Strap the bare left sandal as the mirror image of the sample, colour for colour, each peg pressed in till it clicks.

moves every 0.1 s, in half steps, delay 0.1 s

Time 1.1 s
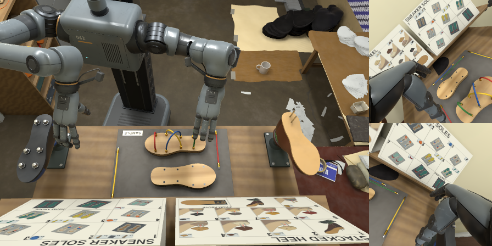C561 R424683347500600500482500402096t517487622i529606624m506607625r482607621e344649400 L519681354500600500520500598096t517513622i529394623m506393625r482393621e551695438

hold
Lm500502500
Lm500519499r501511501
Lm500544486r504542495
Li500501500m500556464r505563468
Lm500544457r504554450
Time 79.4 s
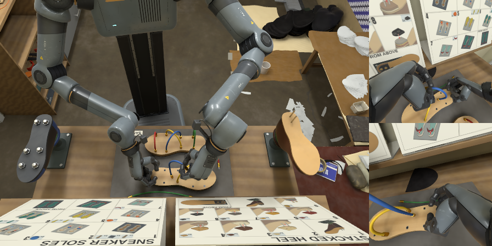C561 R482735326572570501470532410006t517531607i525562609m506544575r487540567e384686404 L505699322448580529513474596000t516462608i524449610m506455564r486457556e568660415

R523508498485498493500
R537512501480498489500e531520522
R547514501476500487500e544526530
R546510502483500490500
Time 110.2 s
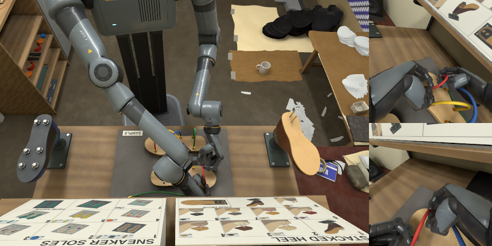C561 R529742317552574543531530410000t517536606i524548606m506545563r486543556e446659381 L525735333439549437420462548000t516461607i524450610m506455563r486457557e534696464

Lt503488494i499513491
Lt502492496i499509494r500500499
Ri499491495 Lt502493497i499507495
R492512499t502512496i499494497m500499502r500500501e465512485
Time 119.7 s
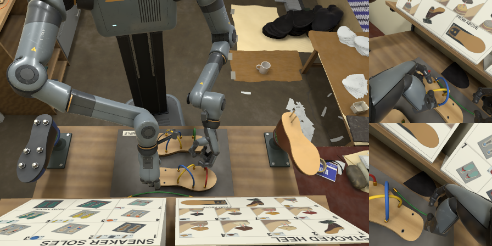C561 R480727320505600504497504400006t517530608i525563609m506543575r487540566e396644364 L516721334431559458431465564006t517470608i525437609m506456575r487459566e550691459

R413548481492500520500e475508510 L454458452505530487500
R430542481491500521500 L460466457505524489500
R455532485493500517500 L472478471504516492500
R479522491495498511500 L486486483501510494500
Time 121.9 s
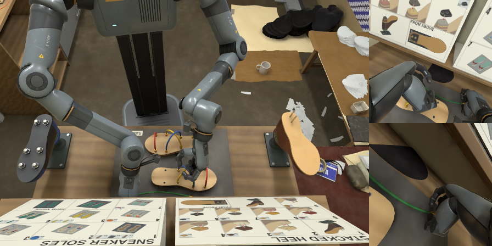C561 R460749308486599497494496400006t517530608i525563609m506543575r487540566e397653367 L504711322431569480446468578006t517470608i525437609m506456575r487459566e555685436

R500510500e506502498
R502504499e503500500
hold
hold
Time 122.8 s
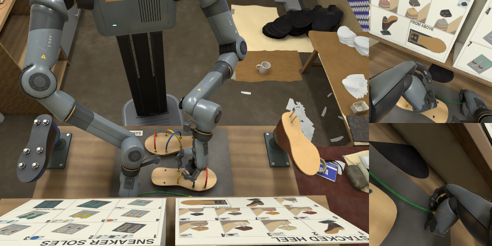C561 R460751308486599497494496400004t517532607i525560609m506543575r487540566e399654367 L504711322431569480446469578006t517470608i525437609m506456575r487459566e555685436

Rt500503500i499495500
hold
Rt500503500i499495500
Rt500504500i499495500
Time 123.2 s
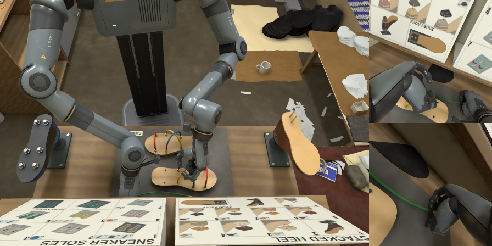C561 R460751308486599497494496400000t517535608i525554609m506543575r487540566e399654367 L504711322431569480446468578006t517470608i525437609m506456575r487459566e555685436

hold
Rt500505500i499495499
Rt501506497i500494496m500500499r500500499
R500498503t502511494i499489493m500500497r500500497 L497500502500502500500
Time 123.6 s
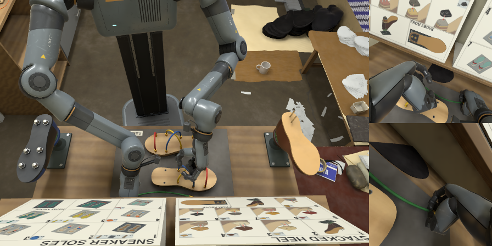C561 R460750308486599497494496400000t517536609i524553610m506543575r487540566e399654367 L504711323431569480446469578006t517470608i525437609m506456575r487459566e555685436

R502490506t503516491i499485489 L495498506500506500500
R503474510500504497500t502514492i499487491m500500497r500500497 L491498511500510497500
R500466517503508493500t502513493m500500497r500500497 L485498518500516497500
R488464525504514488500t501511494i499489493m500500497r500500497 L479498522500522497500
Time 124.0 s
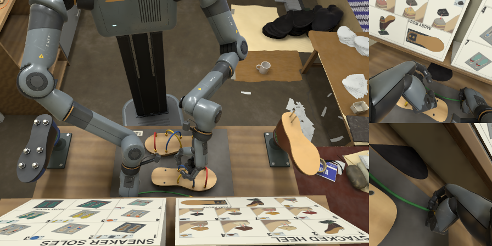C561 R460748310487599498493497400000t517537608i524552610m506543572r487540564e397652367 L502711324431570483449469580006t517470608i525437609m506456575r487459566e555684436

R479464529505522479500i499488492m500500497r500500497 L472500522501526494500
R469460529506528471500t502513493m500500497r500500497e433476513 L465506523501532494500
R464454525506534467500t502514492i499487491m500500497 L455514520501538494500
R466440521504536460500t502515492i499485490m500500497r500501498 L451530510500538493500
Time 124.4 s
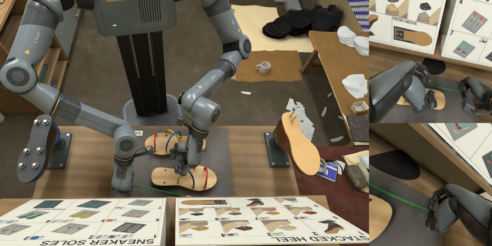C561 R456739316502600502477502403000t517537608i524552610m506544568r487540560e385648369 L496711329431572497465470589006t517470608i525437609m506456575r487459566e558682435

R471430518503536459500m500500497r500501498 L448544495499536491500
R481416511500532461500e433464530 L449558477500530493500
R492408506498530462500t502515491m500501498r500501499e445460526 L457568460499522496500
R502406499496524466500e457462523 L470568450499512496500
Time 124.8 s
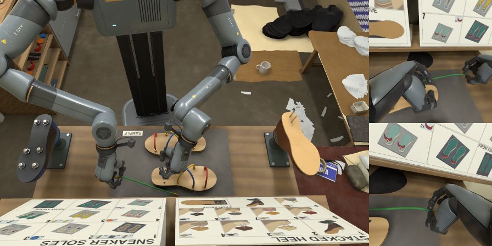C561 R451723320532595499455514412000t517536609i524552610m506544565r487541557e368642375 L485721329437576515488471595006t517470608i525437609m506456575r487459566e555680426

R507410495495520472500r500502499 L479564449
R511422495497514478500 L487554453498498497500
R512434496497510482500 L491544460499494498500
R511448495496508488500 L494534467499494498500
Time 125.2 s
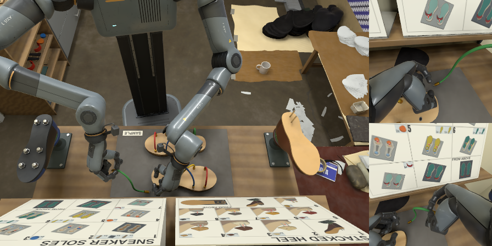C561 R453704319552585490446523419000t517536609i524552610m506545564r486543556e361635380 L480735318440578518493472596006t517470608i525437609m506456575r487459566e545679415

R509464496497506492500 L497524475499494498500
R508478497498504494500 L500516483
R506488498499502496500 L500510490
L499504496498498501500
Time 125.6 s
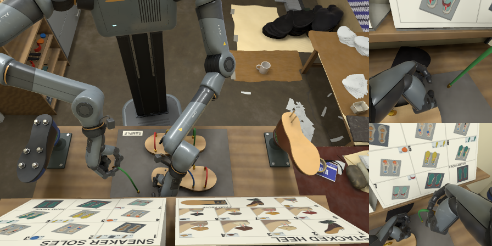C561 R455695318557581485444526422000t517536609i524552610m506545564r486543556e360633380 L479741312439578516490472595006t517470608i525437609m506456575r487459566e539679410

hold
R500500500
hold
hold
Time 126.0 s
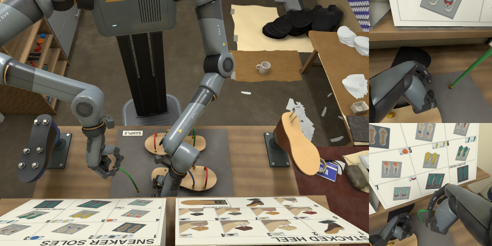C561 R455694318558580485444526422000t517536609i524552610m506545564r486543556e360633380 L479741312439578515489473596006t517470608i525437609m506456575r487459566e538679410

R500502503
R502508506
R503516510
R503522515
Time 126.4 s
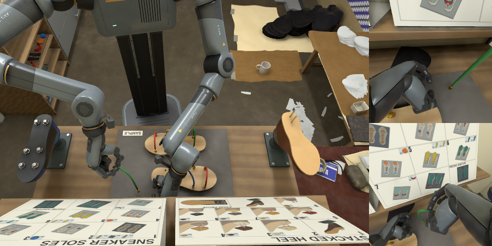C561 R455695318558580485444526422000t517536609i524552610m506545564r486543556e360633380 L479741312439578515489473596006t517470608i525437609m506456575r487459566e538679410

R501524512
R500522507e498504501
R492516506
R485506506
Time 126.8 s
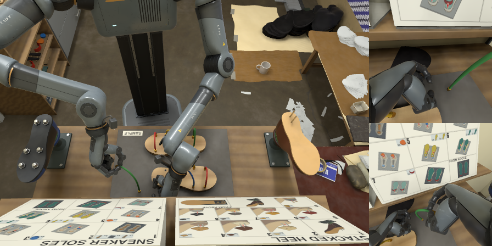C561 R456700320558580485444526422000t517536609i524552610m506545564r486543556e360636381 L479741312439578515489473596006t517470608i525437609m506456575r487459566e538679410

R483502504
R485500503
hold
hold
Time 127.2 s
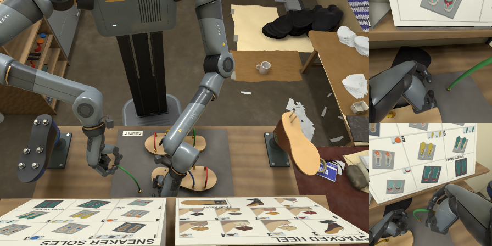C561 R452701321558580485444526422000t517536609i524552610m506545564r486543556e358635383 L479741312439578515489473596006t517470608i525437609m506456575r487459566e538679410

hold
hold
hold
L488504501497500502500
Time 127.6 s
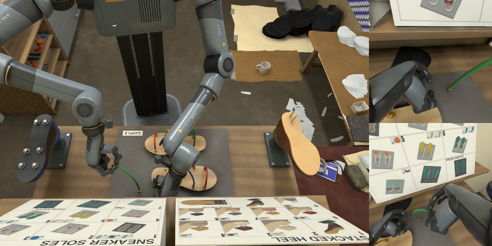C561 R452701321558580485444526422000t517536609i524552610m506545564r486543556e358635383 L479741312439578515489473596006t517470608i525437609m506456575r487459566e538679410

L476508500493500507500
L458512500489500512500
L450514501488500514500
L453510503491502511500
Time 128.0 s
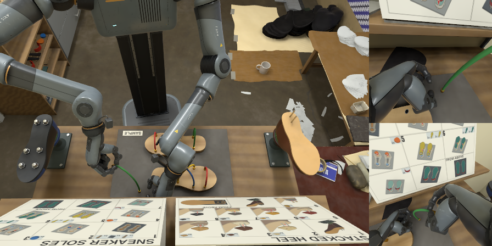C561 R452701321558580485444526422000t517536609i524552610m506545564r486543556e358635383 L472743311434574511491478597006t517470608i525437609m506456575r487459566e535681411

L466506504
L479502505498500501500
L486500505
hold
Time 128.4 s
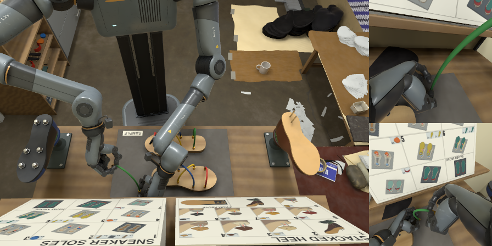C561 R452701321558580485444526422000t517537609i524552610m506545564r486543556e358635383 L465744312431572509492480598006t517470608i525437609m506456575r487459566e531682412

hold
hold
Lt500496500i500505500
L500498500
hold
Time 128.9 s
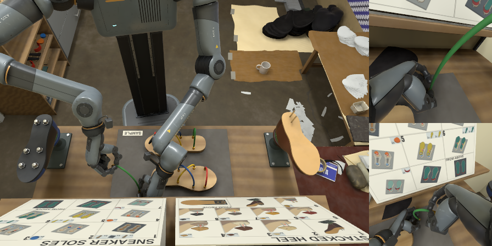C561 R452701321558580485444526422000t517537609i524552610m506545564r486543556e358635383 L465744312431572509492481598004t517469608i525439609m506456575r487459566e530683412

Lt500497500i500505500
Lt500497500i500505500
Li500505500
Lt500496500i500505500
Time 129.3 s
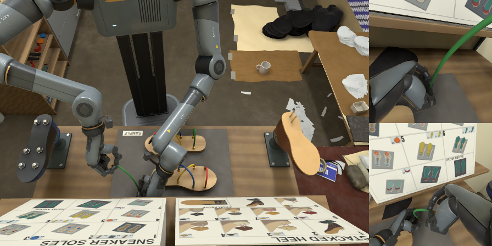C561 R452701321558580485444526422000t517537609i524552610m506545564r486543556e358635383 L465744312431572509492481598000t517465608i525445609m506456575r487459566e530683412

Li500505499
Lt500495499i500506499
Lt501494496i500506496m500500499
Lt501488494i499511493m500500497r500500497
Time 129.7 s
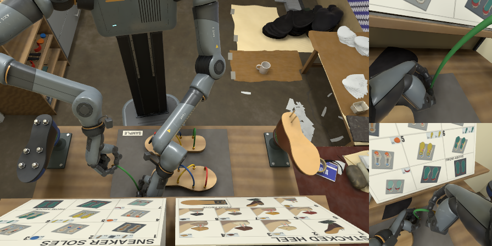C561 R452701321558580485444526422000t517537609i524552610m506545564r486543556e358635383 L465744312431572509492481598000t517465609i524447610m506456575r487459566e531682412

Lt502483491i499515490
Lm500500497
Lt502484492m500500497r500500497
Lt502487493i499512492m500500497
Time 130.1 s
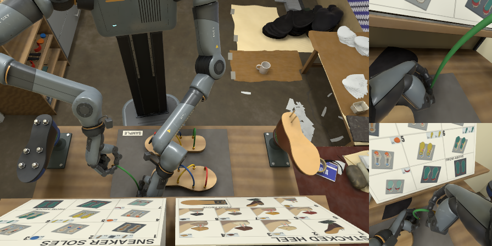C561 R452701321558580485444526422000t517537609i524552610m506545564r486543556e358635383 L465744312431572509492481598000t517462607i524449609m506456572r487459563e531682412

Lt502490495i499509494m500500497r500500497
R501502502 Lt502493497i500506496m500500497r500500497
R505512504499498498500 L500490503500498500500t502496498i500504498r500499499
R512528506499496498500 L502480506501498502500m500499500r500499501
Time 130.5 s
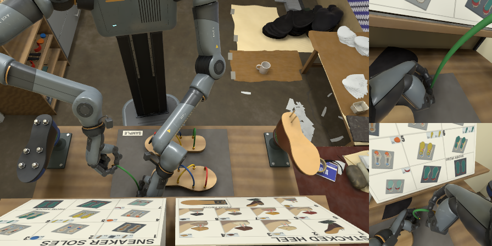C561 R452701321558580485444526422000t517537609i524552610m506545564r486543556e358635383 L465744312431572509492480598000t516462608i524449609m506456568r487459560e530682412

R524552513499492496500 L514474517506502501500m500500502r500500502
R534574517499488491500 L528472526510510497500t502495498i500505497
R549592521498486487500e524562500 L547474525510524493500t502494497
R562598525497484485500e533582509 L559478517506536491500i500506496
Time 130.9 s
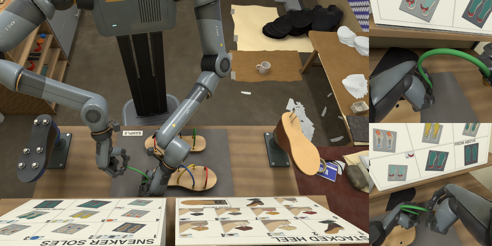C561 R459714324563577489451528418000t517537609i524552610m506545564r486543556e360643383 L469738317433573516496476597000t516463608i524449609m506456569r487459561e536683414

R576594527496482481500e538606527 L561482511506544491500t502493497m500500499
R582580526497482478500e542610539 L559486507503544490500t502492496i499507495r500500499
R579554522498484477500e544596542 L551488503501542492500i499508495
R573528517498488477500 L543494502501536494500t502491496m500500499
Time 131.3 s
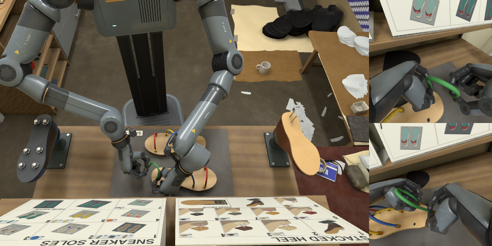C561 R476733330574567497467533412000t517537609i524552610m506545564r486543556e369663387 L482735320446576536524473593000t516463607i524449609m506456569r487459561e545674409

R553514509497494482500 L528498502499524496500r500499499
R530508504500498490500 L516504501500512497500m500500499
R513504501501498494500 L507504500i499509495m500500499
Lt502490495i499509494r500500499
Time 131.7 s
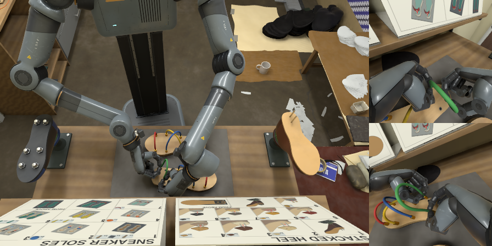C561 R486736332581559501475536410000t517537609i524551610m506545564r486543556e376674391 L488735320454578544538472588000t516463607i524449609m506456568r487458560e544670404

Lt502493497i499507496
Lt502496498i500504497r500500501
Lm500500502r500501502
L500500500500502500500
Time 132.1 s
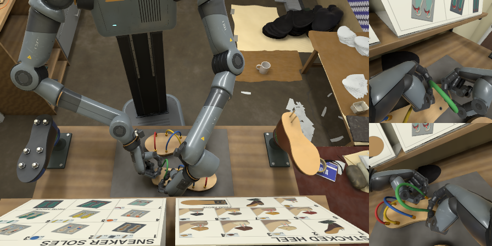C561 R486736332581558501476536410000t517537609i524551610m506545564r486543556e376674392 L488735320455578544538472588000t516463608i524449609m506456567r487458560e544670404

Lt502495498i500505497m500500502
Lt502494498i500506497
Lt502493497
Li499507496m500500499
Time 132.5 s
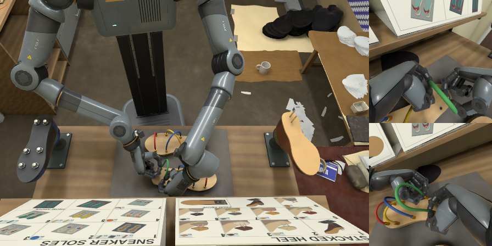C561 R486736332581558501475536410000t517537609i524551610m506545564r486543556e376674392 L488735320455578544539472588000t516463608i524449609m506456569r487459561e544670404

L498506501t502492496
L498512501i499508495r500499499
L500512503t502491496m500500499
L501510502i499509494
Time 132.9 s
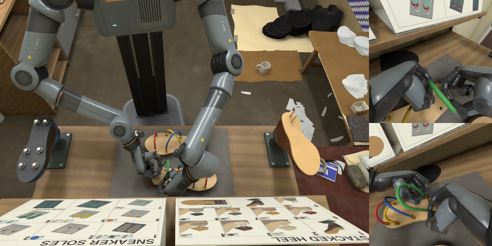C561 R486736332581558501475536410000t517537609i524551610m506545564r486543556e376674392 L488737321455578544539472588000t516463608i524449609m506456568r487459561e543670404

L500510500t502490495m500500499r500500499
L500510500499500498500i499510494m500500498
L498510501493500493500i499509494r500500498
L498514501490500490500t502493497i500506496m500500499r500500499
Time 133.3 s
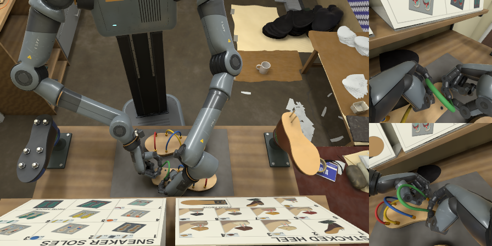C561 R486736332581558501476536410000t517537609i524551610m506545564r486543556e376674392 L488739320456579543538473588000t516463607i524449609m506456567r487458560e542670404

L500512503493500493500t502496499i500504498m500500501r500500501
Lm500500503r500500502
L502510503r500501503
Lm500500503
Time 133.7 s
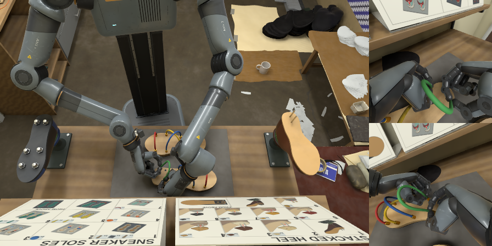C561 R486736332581558501476536410000t517537609i524551610m506545564r486543556e376674392 L488739320459582539537476590000t516463607i524449608m506456568r487458560e544671405

hold
Lr500500501
L504514502
L504520502502500499500
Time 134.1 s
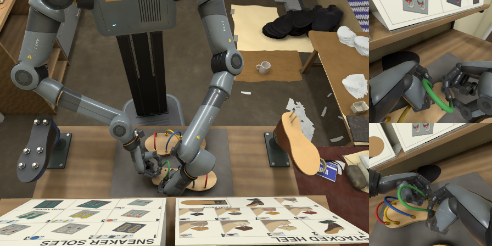C561 R486736332581558501476536410000t517537609i524551610m506545564r486543556e376674392 L488739320459582539537476590000t516463607i524450608m506456570r487459562e544671405

L503522500
L503524500
L501522502
L503522500
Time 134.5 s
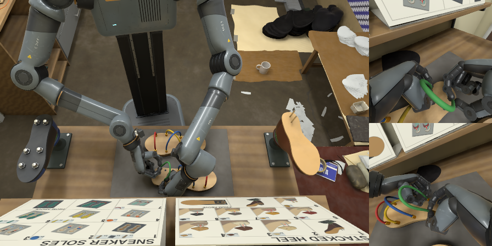C561 R486736333581558501476536410000t517537609i524551610m506545564r486543556e376674392 L488741320459582539537476590000t516464607i524450608m506456570r487459562e542671404

L504522502
L505524504
L506524501
L506526501t501494499
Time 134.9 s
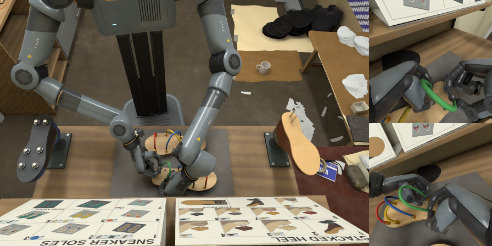C561 R486736333581558501476536410000t517537609i524551610m506545564r486543556e376674392 L489741320459582539537476590000t517465607i524451607m506456570r487459562e542671404

hold
hold
L503510500
L500496500t501496500i500498501m500500502r500500501
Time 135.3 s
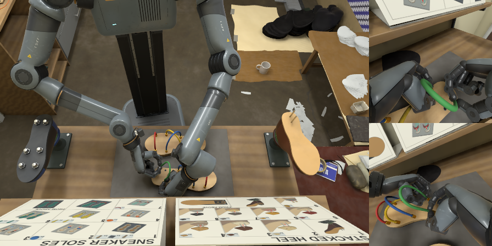C561 R486736333581558501476536410000t517537609i524551610m506545564r486543556e376674392 L489741320459582539537476590000t516465607i524451607m506456570r487459562e542671404

L500496500t501501500i501492501m500500503r500500503
Lt501505500i501488501m500500504r500501504
Lt501505500i501489501m500500503
Lt501505500m500500502
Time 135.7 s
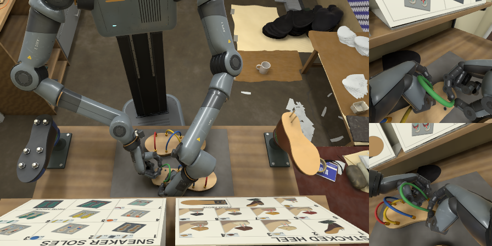C561 R486736332581558501475536410000t517537609i524551610m506545564r486543556e376674392 L489741319459582540537475590001t517467607i525441609m506456573r487460566e543671404

Lt500502500i500498500
L502500499
L505498497
L509494491
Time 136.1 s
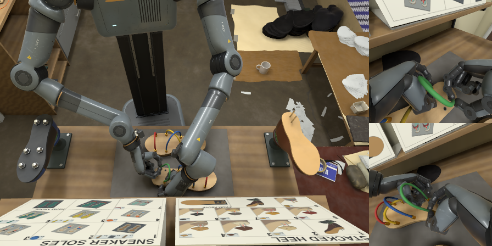C561 R486736332581558501475536410000t517537609i524551610m506545564r486543556e376674392 L489741319459582540537475590006t517470607i525437609m506456575r487460566e543671404

R497500502498504501500 L511490492500496500500
R495502506500510503500e501518522 L513484494499494498500e521494505
R498502514502518506500e511532534 L512474504497486495500e539498521
R507500517500526510500 L508462511494476495500
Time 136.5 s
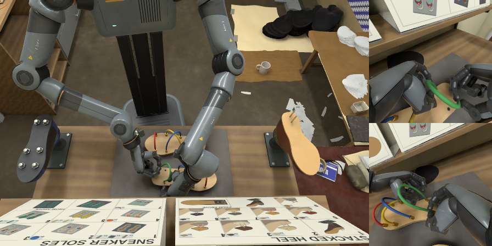C561 R485736333580560497470535411000t517537608i524552610m506545564r486543556e376676394 L491738318459583538533475591006t517470607i525437609m506456575r487460566e544670404

R533496509499528513500 L508458514496464498500
R556496500501524512500 L507460510498458501500
R551500493501516509500 L504476499501466504500
R534504493501508504500e542506487 L503494493503478505500
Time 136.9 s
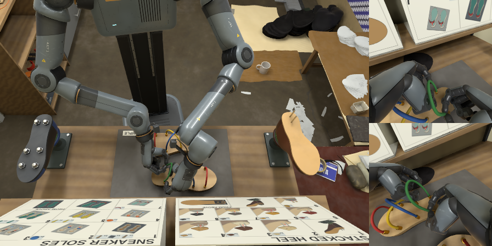C561 R493736334573566483452533419000t517537608i524552610m506545564r486543556e386683397 L493729320452584524507477597006t517470607i525437609m506456575r487460566e554672413

R515504497 L501500494503488505500
L499500498
hold
hold
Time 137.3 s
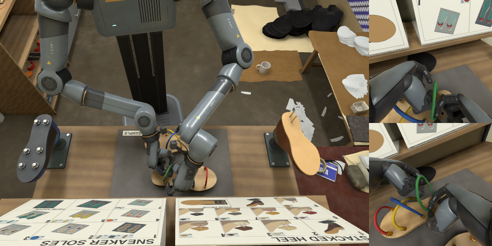C561 R496737333572567481450532420000t517537608i524552610m506545564r486543556e392684395 L493729319448583521500475597006t517470607i525437609m506456575r487460566e554673415

hold
hold
hold
R495502493
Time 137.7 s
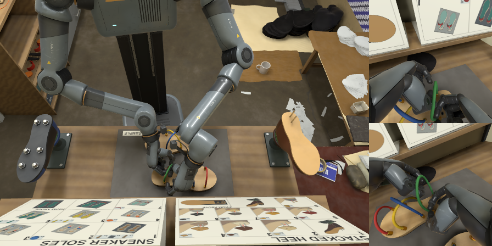C561 R496737333572567481450532420000t517537608i524552610m506545564r486543556e392684395 L493729319448583521501475597006t517470607i525437609m506456575r487460566e554673415

R492506489
R493508490
R497508495
R499510498
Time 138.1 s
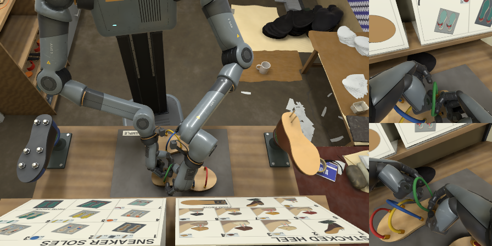C561 R495738331572567481450532420000t517537608i524552610m506545564r486543556e391684395 L493729319448583521501475597006t517470607i525437609m506456575r487460566e554673415

R498510501
R492508503
R486506505501500502500t502514493i499487491e492508513
R481506504t502512493i499489492e491510521
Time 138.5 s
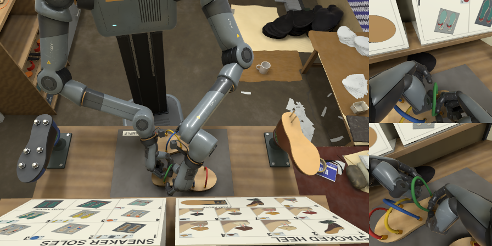C561 R494739331572567482450532420000t517536608i524551610m506545564r486543556e391684396 L493729319448583521501475597006t517470607i525437609m506456575r487460566e554673415

R478510503t502514493i499488492e489510520
R482512503t502515492i499487490e492506513
R488512501i499486490
hold
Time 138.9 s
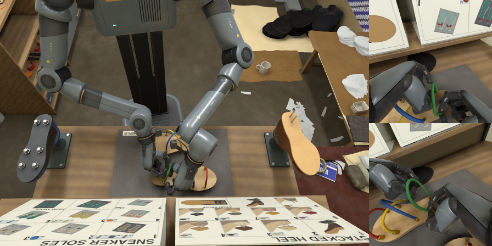C561 R492739332572567482450532420000t517536608i524551610m506545564r486543556e390686399 L493729319448583521501475597006t517470607i525437609m506456575r487460566e554674415

Rt503516492
hold
R488512501
R486514500
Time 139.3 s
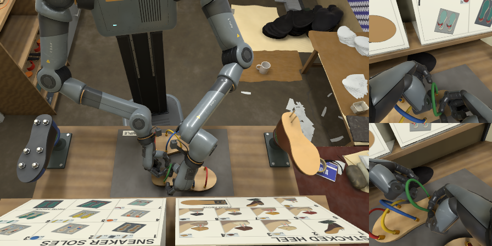C561 R492739332572567482450532420000t517536608i524551610m506545564r486543556e389686399 L493729319448583521501475597006t517470607i525437609m506456575r487460566e554674415

R487520499
R491522501
R491524501
R491526501
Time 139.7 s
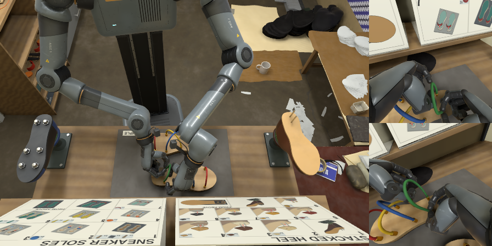C561 R490739332572566481450532420000t517536608i524551610m506545564r486543556e389686400 L493728319448583521501475597006t517470607i525437609m506456575r487460566e554674415

R493522500
R490524500
R491524501
R491526504
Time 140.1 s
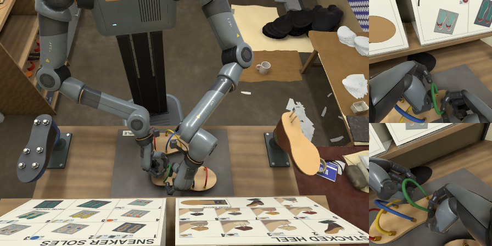C561 R490740332573566481450532419000t517536608i524551609m506545564r486543556e389686400 L493728319448583521501476597006t517470607i525437609m506456575r487460566e554674415

R490526503
R488528501
hold
hold
R493512500t502514493i499489492m500500501r500499501
